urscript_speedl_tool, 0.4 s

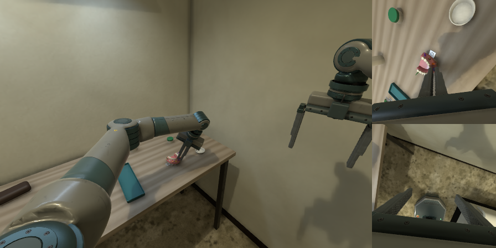R 385 295 400, 0 100 0, 76 0 -65, 128. L -31 572 733, -37 92 16, 88 40 -25, 6. Camera 625, 0 45 89, 100 0 0

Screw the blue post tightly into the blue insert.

speedl(in_tool([0.000, 0.000, 0.000, 0.00, 0.00, 0.00]), a=5) # right
rq_move(0) # right
speedl(in_tool([0.000, 0.000, 0.002, 0.00, 0.02, -2.17]), a=5) # left
rq_move(239) # left
